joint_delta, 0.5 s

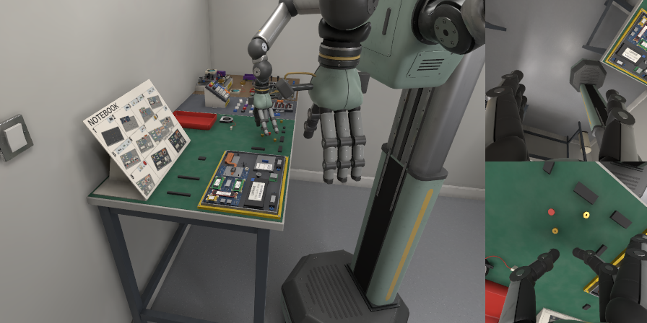R joints 79 75 -114 121 -61 -20 27, 340 -372 72, -1 -1 -100, -26 97 -1, 20, tips 0 -20 145, 23 99 132, 0 18 147, -23 98 133. L joints 150 65 -138 128 -84 22 -126, 396 360 360, 0 0 -100, 1 -100 0, 126, tips 0 76 145, 23 -74 147, 0 -74 147, -23 -74 147. Torso joints 890. Base. Camera 615 798 620, -14 -84 -52, -99 17 0

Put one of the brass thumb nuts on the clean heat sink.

R447524484455578491473501t500500500i500502498m500501500r500506494 L500499500500500500500500 B500500500
